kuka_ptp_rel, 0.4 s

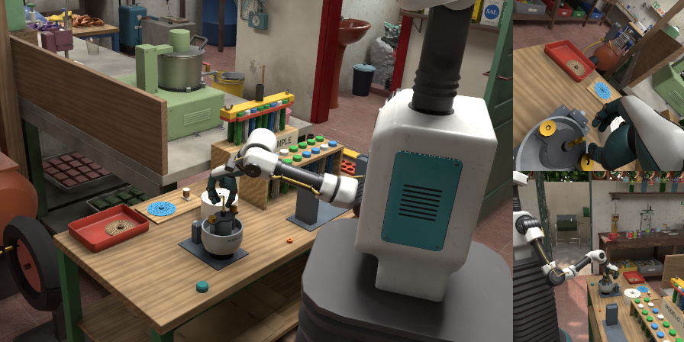R joints 3 33 106 17 -72 29, 460 -418 144, 1 0 -100, 94 -33 1, 25, tips 13 29 123, 23 69 125, 6 68 125, -10 40 66, -21 39 60. Torso joints 447. Base. Camera 45 846 881, 22 -87 -43, -96 -28 6

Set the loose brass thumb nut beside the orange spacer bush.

PTP_REL {A1 -4.75, A2 1.82, A3 4.77, A4 0.02, A5 0.06, A6 3.29}
GRIP(28.9)
SET_thumb({thumb_x 1.5, thumb_y -2.2, thumb_z 0.7})
